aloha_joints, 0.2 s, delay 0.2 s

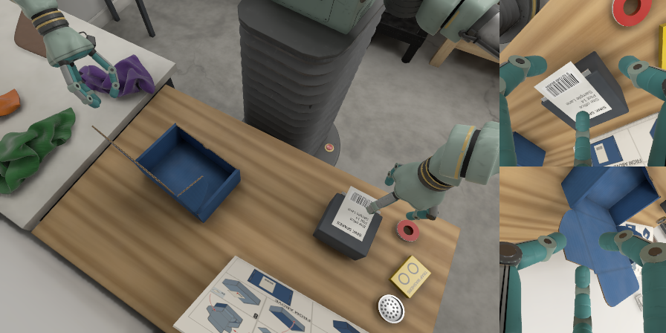R joints 80 53 -66 86 -98 87 86, 583 -234 219, 21 60 -77, -22 79 57, 40, tips 0 -28 146, 24 14 146, -24 14 146. L joints 63 82 -61 118 -127 112 86, 369 432 127, 2 -4 -100, 3 100 -4, 81, tips 0 49 147, 42 -24 146, -42 -24 146. Torso joints 325. Base. Camera 711 298 731, -33 -26 -90, -60 80 -1
[1.106, 1.429, -1.067, 2.051, -2.216, 1.947, 1.509, 0.57, 0.000, 0.049, 0.147, 0.042, -0.024, 0.146, -0.042, -0.024, 0.146, 1.388, 0.920, -1.160, 1.497, -1.707, 1.521, 1.500, 0.28, 0.000, -0.028, 0.146, 0.024, 0.014, 0.146, -0.024, 0.014, 0.146, 0.325, 0.000, 0.000, 0.000]

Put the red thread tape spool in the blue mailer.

[0.989, 1.532, -1.128, 1.898, -2.172, 1.737, 1.369, 0.57, 0.000, 0.049, 0.147, 0.043, -0.025, 0.146, -0.043, -0.025, 0.146, 1.274, 0.852, -0.988, 1.266, -1.451, 1.432, 1.230, 0.28, 0.000, -0.028, 0.146, 0.024, 0.014, 0.146, -0.025, 0.014, 0.146, 0.325, 0.000, 0.000, 0.000]
